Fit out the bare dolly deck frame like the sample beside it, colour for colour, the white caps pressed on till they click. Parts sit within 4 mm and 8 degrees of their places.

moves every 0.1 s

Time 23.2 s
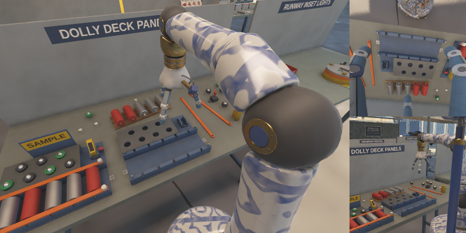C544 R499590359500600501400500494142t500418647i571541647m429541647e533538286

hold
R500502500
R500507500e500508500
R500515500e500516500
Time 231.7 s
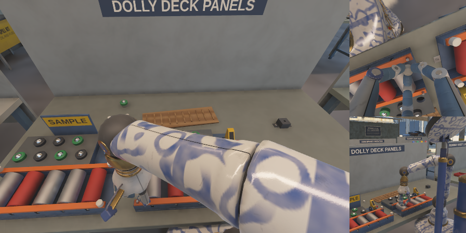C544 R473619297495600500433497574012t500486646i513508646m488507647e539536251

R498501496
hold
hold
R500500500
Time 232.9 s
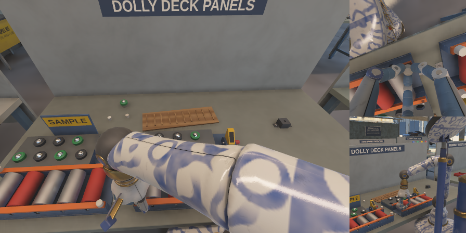C544 R472624295497600501432497573012t500486646i513507646m488507646e538536253

hold
hold
R500501500t500505498i493496497m507496497
R500503500t500501500i499500500m501500500
Rt500499500i501500500m499500500
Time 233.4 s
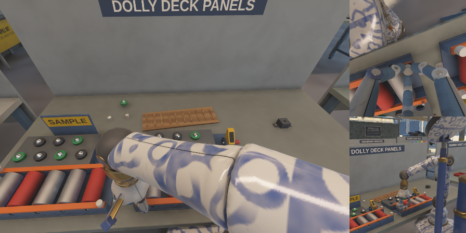C544 R472625295496600501432497573014t500485647i514508646m487507647e538535253

Rt500498499i501501499m499501499
R500500500500501498500t500498499i502501499m499501499
R499499500499501496500t500497500i502501500m498501500
R499495500499500497500t500494500i505503500m494504500
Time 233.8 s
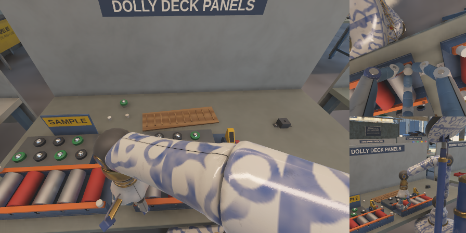C544 R472625295499600500432499574019t500483646i516509646m486508646e537535255

R500491500m494503500
R500489499t500496500i503502500m496502500
R500490500i501501501
R500493500
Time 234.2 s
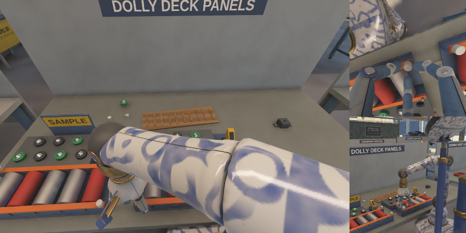C544 R472621295500600500432500573029t500477646i520511646m481511646e537535254

hold
R500500500
hold
Rt500502500i497498500m502499500
Rt500504500i495497500m504498500
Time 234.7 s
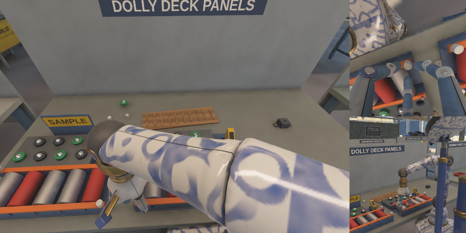C544 R472620295500600500432500573029t500477646i519511647m481511646e537535254

R500501500
R500502500t500504501i495497500m504498500
Rt500504501i495497500m504497500
R500501500t500505500i495497500m504497500
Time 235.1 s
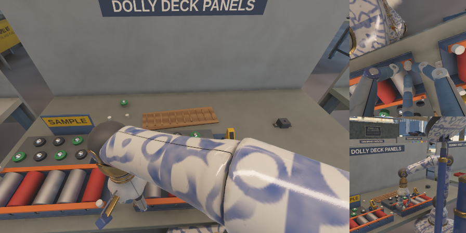C544 R472621295500600500432500573017t500483647i513508647m485509647e537535254

R500501500t500506500i495497500m504497500
R500501500t500506500i495497500m505498500
R500502500t500505500i495497500m505498500
R500504500t500506500i495497500m505497500
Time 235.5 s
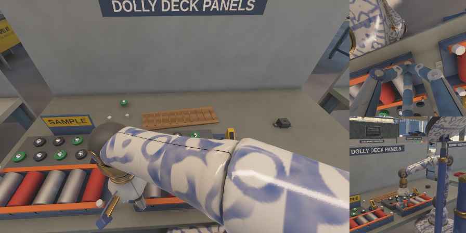C544 R472621295500600500432500573006t500489647i508505647m490506647e537535254

R500505500t500506500m505497500
R501508500t500504499i498499499m503498499
R501512500t500503497i494497496m505497496
R501514499499500499500t500505496i491495494m508495495
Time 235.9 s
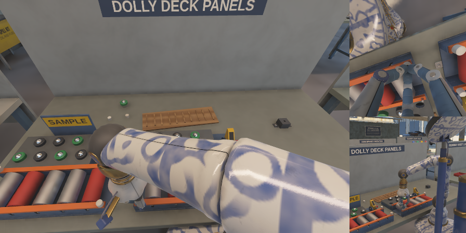C544 R471623295499600501432499573001t500492647i507504647m492504647e537535254

R502515499
R502515499
hold
R502510499i491496496
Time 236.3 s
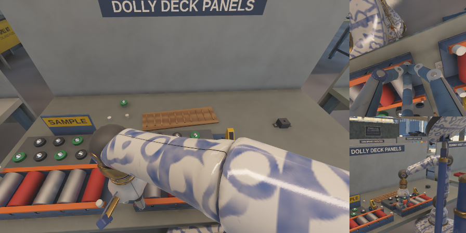C544 R471623295499600501432499573001t500491647i507503646m492504646e536535255

R502506499
R502505499
hold
hold
R501499499t500503498i492497497m506497497
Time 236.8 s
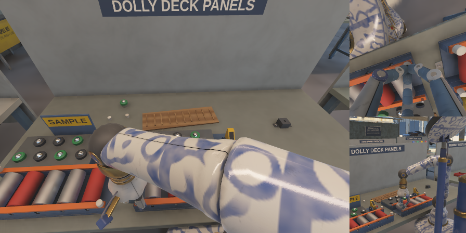C544 R471622295500600500432500573000t500493646i507504646m492504646e537535254

R501492499t500495500i500501499m499501499
R501487500t500487500i511506500m490506500
R500486500t500486500i514508500m488508500
R500492500m490506501
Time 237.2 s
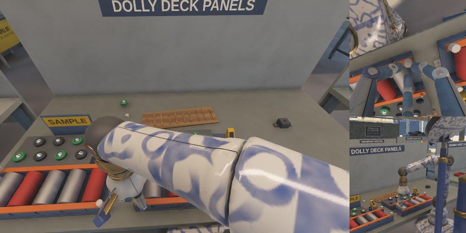C544 R472617295500600500432500573022t500480646i516509646m484509646e538535253

hold
hold
hold
hold
B500503500
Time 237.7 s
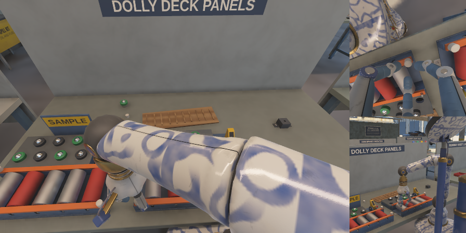C544 R472617295501600500432501573029t500477646i520511646m481511646e538535253

B500509500
B500515500
B500521500
B500526501
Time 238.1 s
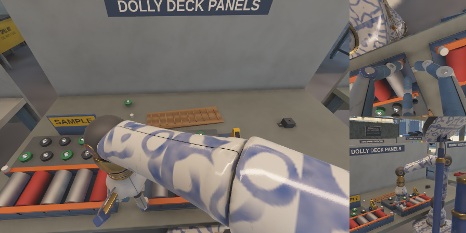C544 R472617295500600500432501573029t500477646i520511646m481511646e537535253

B499531501
B499536501
B500541500
B500544500
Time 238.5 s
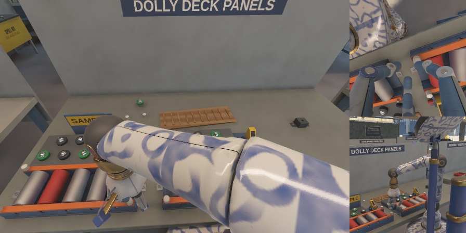C544 R472617295500600500432501573029t500477646i520511646m481511646e540535253

B500546501
B499548501
B499550501
B500551501
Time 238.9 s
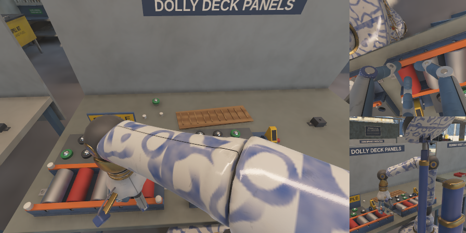C544 R472617295500600500432501573029t500477646i520511646m481511646e538535253

B500550501
B500549501
B499547501
B499544500
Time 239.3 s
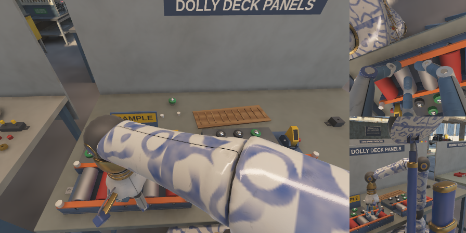C544 R472617295501600500432501573029t500477646i520511646m481511646e540535253

B500541500
B500537501
B500533501
B499528500
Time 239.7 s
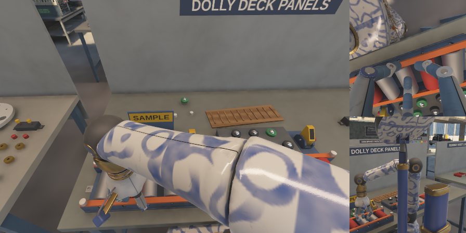C544 R472617295501600500432501573029t500477646i520511646m481511646e539535253

B500523500
B500517500
B500510500
B500504500
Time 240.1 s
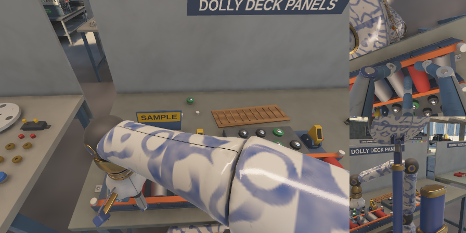C544 R472617295501600500432501573029t500477646i520511646m481511646e538535253

hold
hold
hold
R503496508500501500500t500497500i502501500m497502500
